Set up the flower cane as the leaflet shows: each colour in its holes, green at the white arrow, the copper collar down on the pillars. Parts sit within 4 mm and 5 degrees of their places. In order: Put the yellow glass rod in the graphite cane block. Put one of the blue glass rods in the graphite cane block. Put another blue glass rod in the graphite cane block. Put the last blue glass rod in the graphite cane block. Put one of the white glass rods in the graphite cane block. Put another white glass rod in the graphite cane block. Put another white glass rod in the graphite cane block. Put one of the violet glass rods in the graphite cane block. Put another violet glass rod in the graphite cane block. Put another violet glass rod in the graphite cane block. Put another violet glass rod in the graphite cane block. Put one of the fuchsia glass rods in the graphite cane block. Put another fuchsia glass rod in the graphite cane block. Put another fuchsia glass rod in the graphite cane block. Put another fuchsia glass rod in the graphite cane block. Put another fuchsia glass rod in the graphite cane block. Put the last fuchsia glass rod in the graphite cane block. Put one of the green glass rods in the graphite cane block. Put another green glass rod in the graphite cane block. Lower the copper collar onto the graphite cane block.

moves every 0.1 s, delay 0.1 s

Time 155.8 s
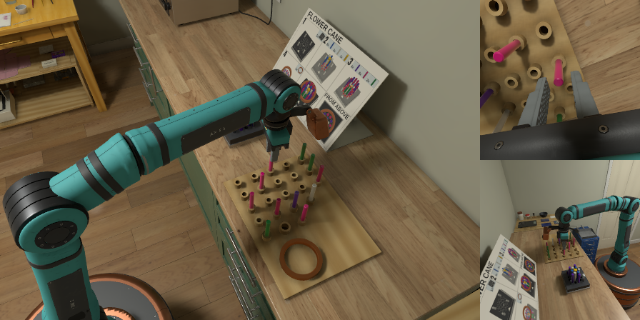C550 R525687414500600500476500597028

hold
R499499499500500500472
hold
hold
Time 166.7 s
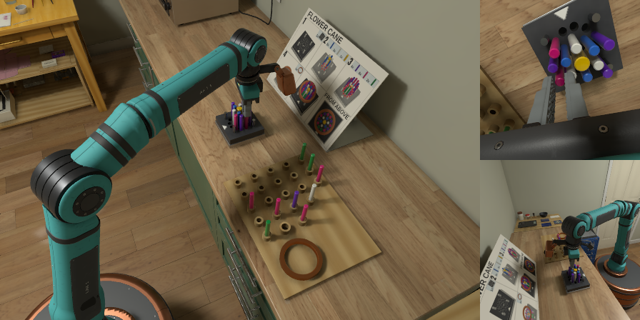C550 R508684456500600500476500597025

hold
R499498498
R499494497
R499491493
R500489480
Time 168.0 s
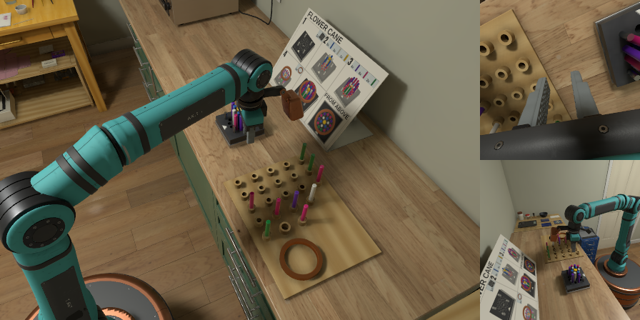C550 R509681423500600501476499597028

R501498436
R502499436
R501501437
R501506444
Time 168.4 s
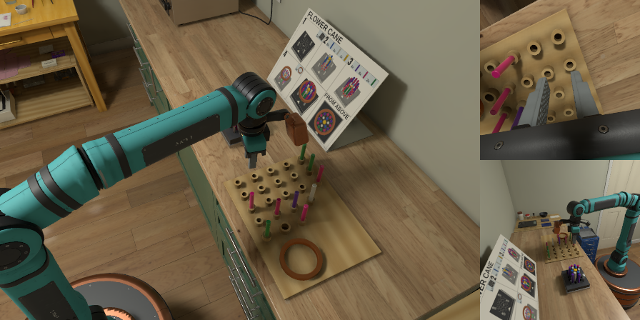C550 R510681400500600501476499597028

R501511453
R501515469
R500517482
R499512493
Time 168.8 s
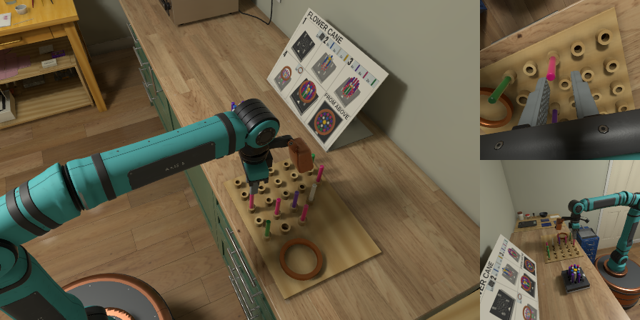C550 R510684383500600501476499597028

hold
hold
hold
R500499500500500500472
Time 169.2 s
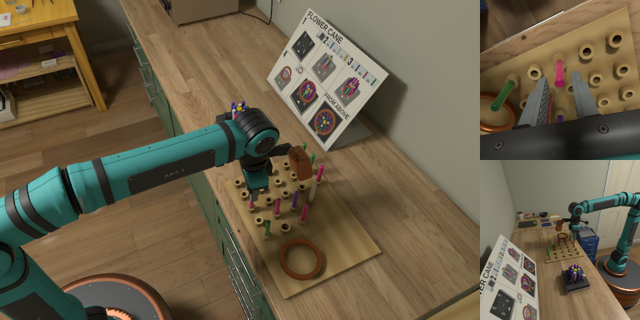C550 R510688381500600500476500597028

hold
hold
R499499499
R499497499
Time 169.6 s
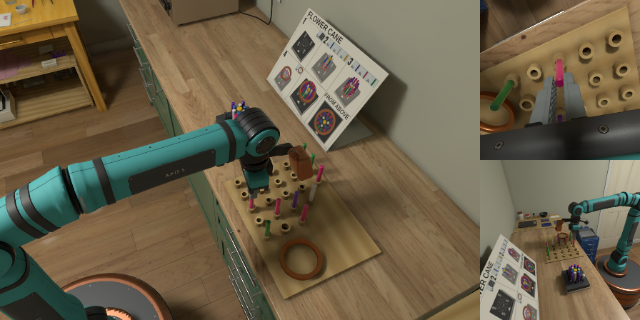C550 R511688381500600500476500597011

R499491499
R499482499
R499466499
R499452501
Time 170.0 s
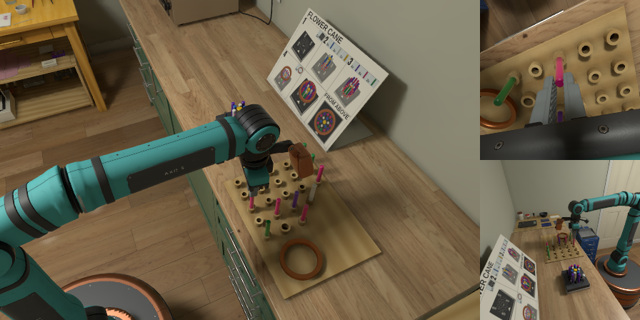C550 R511684381500600500476500597011

R499442509
R499442520
R499456538
R500472553
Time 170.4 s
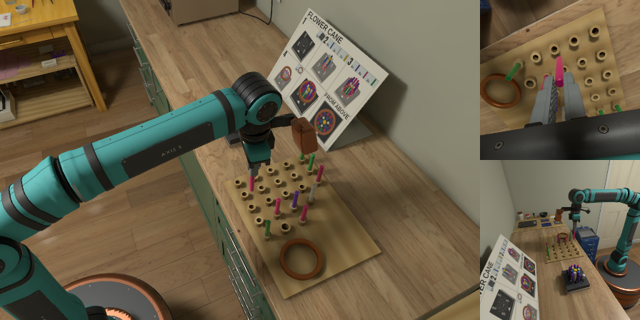C550 R510664386500600500476500597011

R499489564
R499497568
R499501569
R499502569
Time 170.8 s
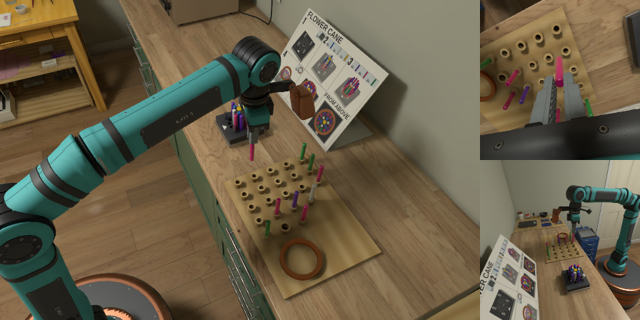C550 R511660405500600499476501597011

R500502568
R499502568
R500502567
R499502567
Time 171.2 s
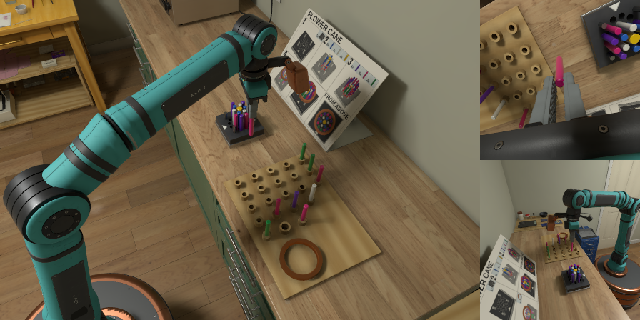C550 R510661433500600499476501597011

R499502565
R499501562
R500501550
R500500536
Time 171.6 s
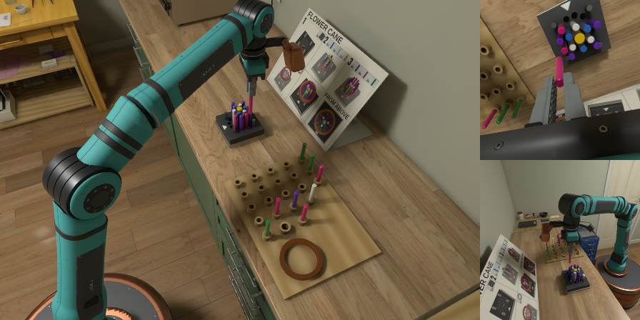C550 R510662457500600500476500597011

R499499518
hold
hold
hold
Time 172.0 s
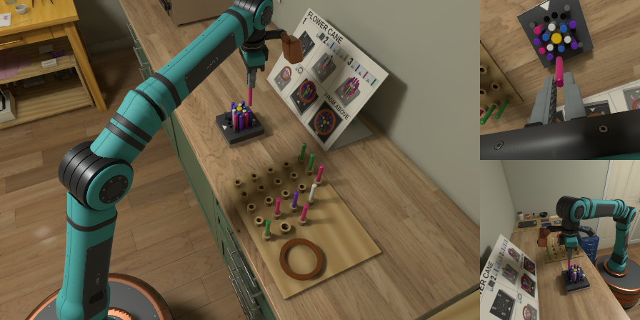C550 R510662464500600500476500597011

R500499499
hold
hold
R499509499
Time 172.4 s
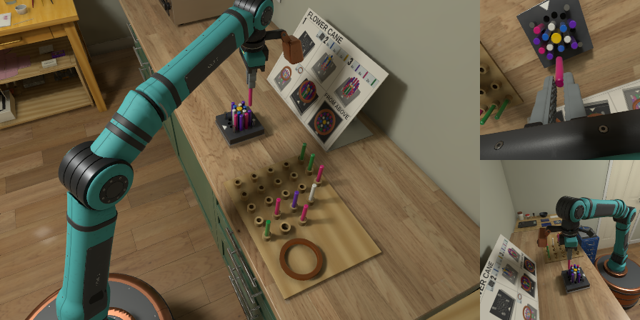C550 R511662464500600500476500597011

R499520500
R499533500
R500538499
R500533498
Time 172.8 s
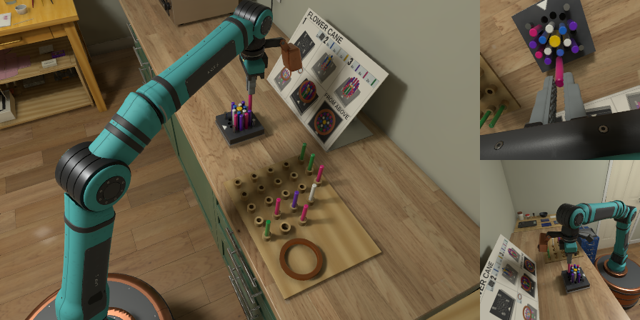C550 R511669464500600500476500597011

R499524498
R499515499
R499511499
R499511499
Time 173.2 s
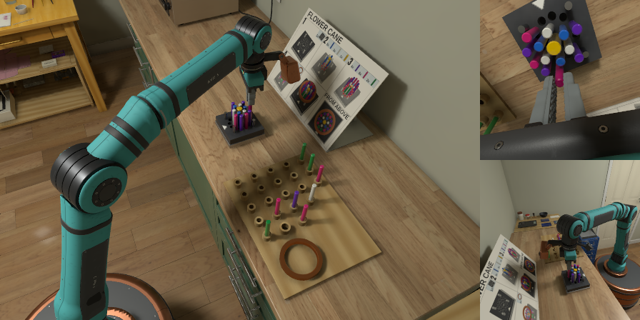C550 R511680464500600500476500597011

R499511499
R499507499
hold
hold
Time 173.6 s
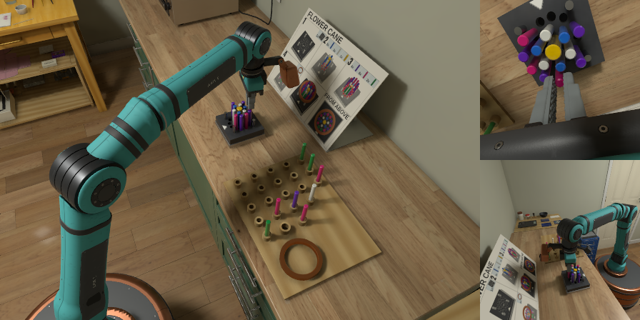C550 R511684464500600500476500597011

hold
R499499499500500500517
hold
hold
R500498498
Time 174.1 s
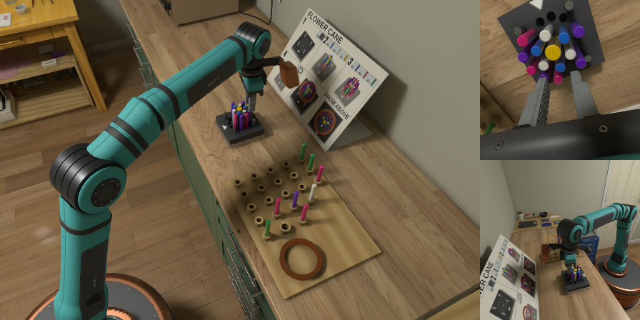C550 R511684464500600500476500597028

R500497498
R501494497
R503490495
R512489484
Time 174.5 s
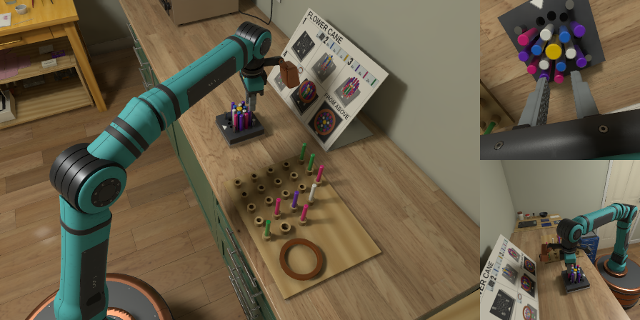C550 R511684464500600500476500597028

R522490472
R532493459
R537496452
R540498449
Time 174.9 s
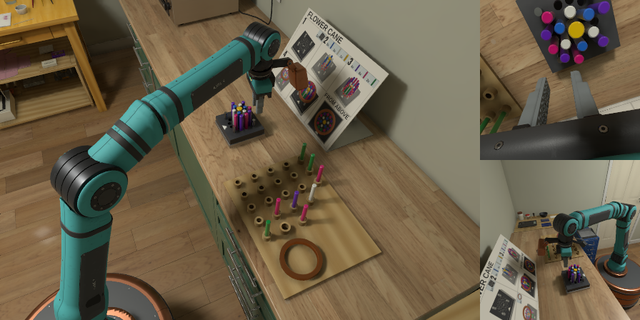C550 R518680456500600500476500597028

R541499448
R541499448500500499500
R541498448
R541498448
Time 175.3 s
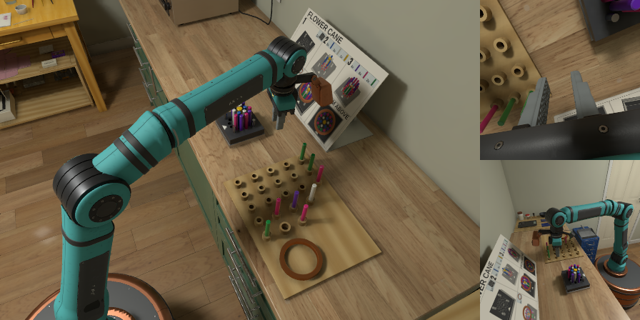C550 R533681438499600500475500597028

R541498448
R541500448
R540501450
R536506455
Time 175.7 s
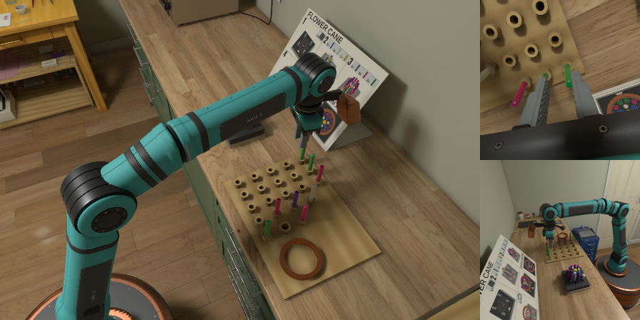C550 R548680420500600500475500597028

R530511463
R519515475
R510516485
R503511494
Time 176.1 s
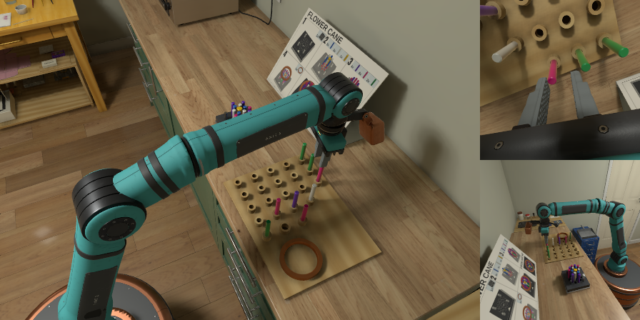C550 R559683407500600500476500597028

R500505497
hold
hold
hold
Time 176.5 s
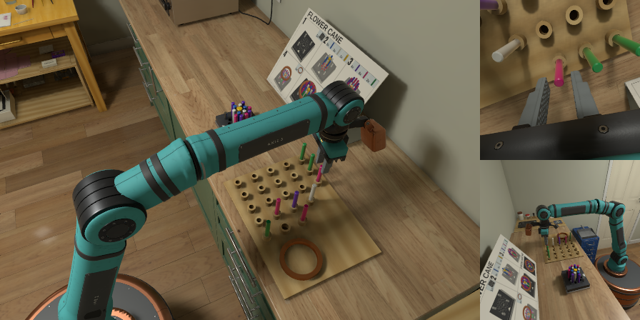C550 R560688404500600500476500597028

R500499499500500500472
hold
hold
hold
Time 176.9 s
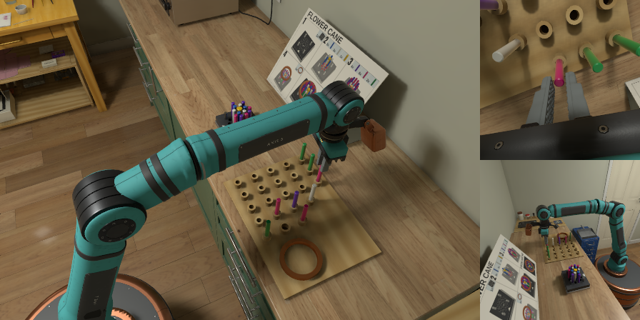C550 R560688404500600500476500597016

R499497499
R499491499
R499481499
R499465499
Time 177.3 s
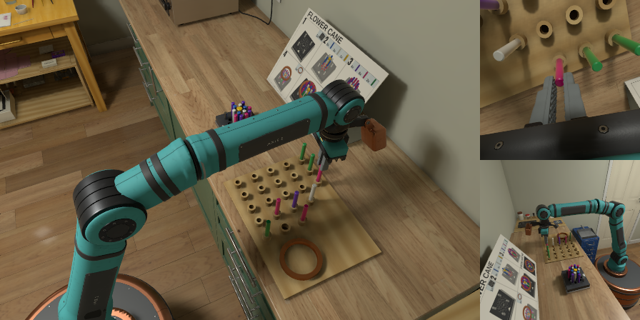C550 R560686404500600500476500597011

R498451500
R493442506
R486442515
R475455529
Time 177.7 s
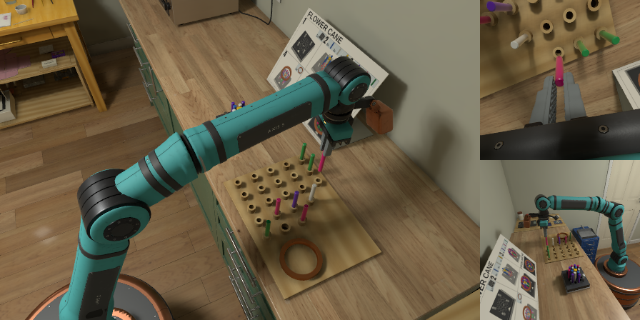C550 R559669406500600500476500597011

R466472541
R459488549
R456496552
R456500552
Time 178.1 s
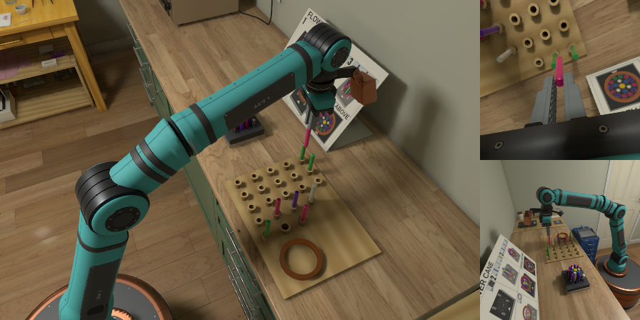C550 R547660420501600499475501597011

R456501552
R457501551
R456501551
R456501551
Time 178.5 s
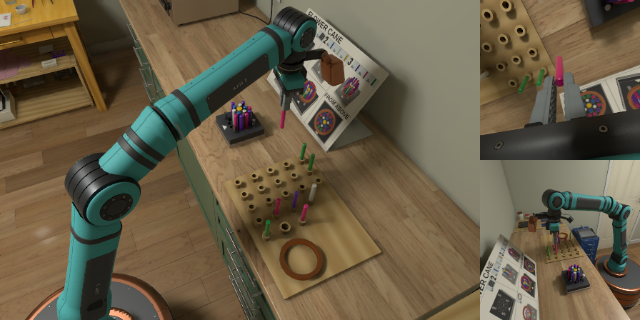C550 R532661439501600499475501597011

R456501551
R458501550
R460501548
R468501539
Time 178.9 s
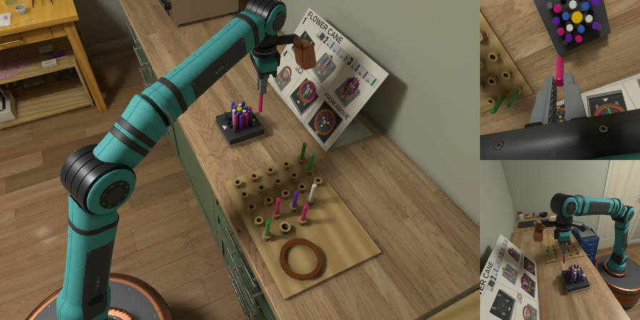C550 R517661458501600499475501597011

R476500528
R487499513
R494498504
hold
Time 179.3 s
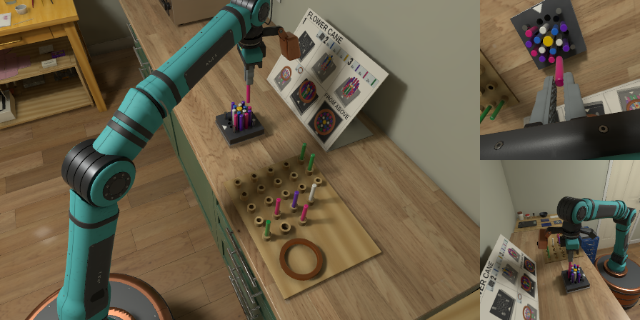C550 R509662468500600500476500597011

hold
R499510500
R499522500
R499534500
R499537499
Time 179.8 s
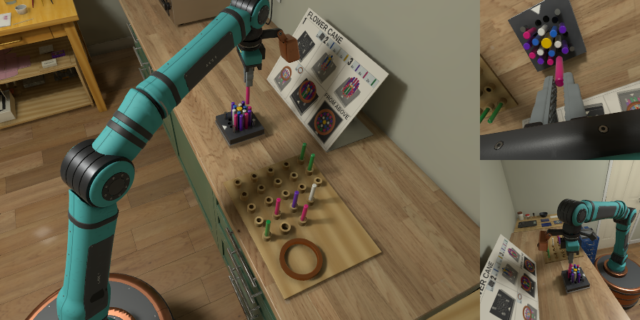C550 R509666468500600500476500597011

R499532499
R499524499
R499515499
R499511498
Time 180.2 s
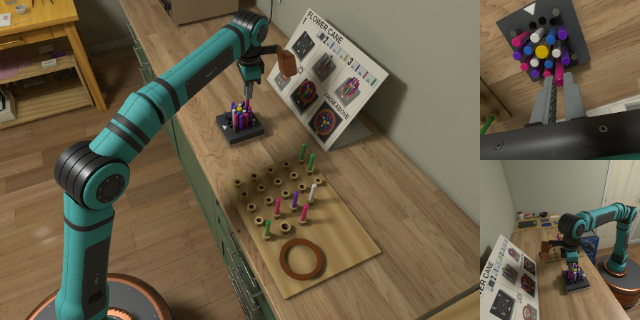C550 R509678468500600500475500597011

R499511498
R500512499
R500509499
hold
